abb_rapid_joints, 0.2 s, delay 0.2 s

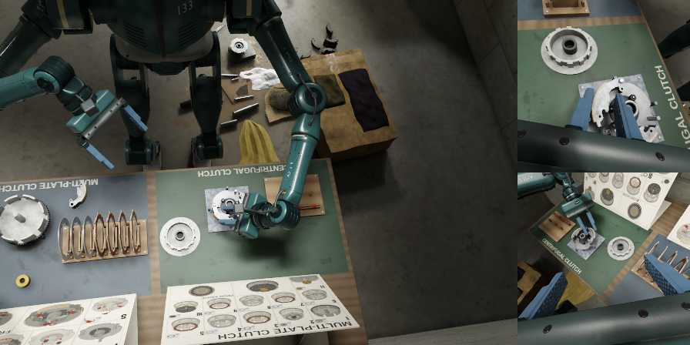R joints 58 47 -35 133 -106 83 22, 419 -99 1102, 48 56 -67, 76 -65 1, 109. L joints 74 28 -82 50 -58 84 -97, 549 132 885, -27 -62 -74, -92 40 0, 29. Torso joints 391. Base. Camera 870 35 2036, -35 17 -92, 13 98 13
T_ROB_R: MoveAbsJ [58.1,46.8,-35.2,133.3,-106.5,82.6,22.2], vmax, fine, tool0;
T_ROB_R: g_MoveTo 109.4;
T_ROB_L: MoveAbsJ [73.9,27.7,-82.4,50.1,-58.2,83.9,-97.0], vmax, fine, tool0;
T_ROB_L: g_MoveTo 28.7;
Set_torso [390.7];
Set_base [0.0,0.0,0.0];

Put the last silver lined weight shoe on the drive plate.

T_ROB_R: MoveAbsJ [50.9,53.2,-37.0,138.6,-116.3,83.9,32.4], vmax, fine, tool0;
T_ROB_R: g_MoveTo 54.2;
T_ROB_L: MoveAbsJ [75.6,41.9,-81.7,67.4,-57.5,76.9,-83.6], vmax, fine, tool0;
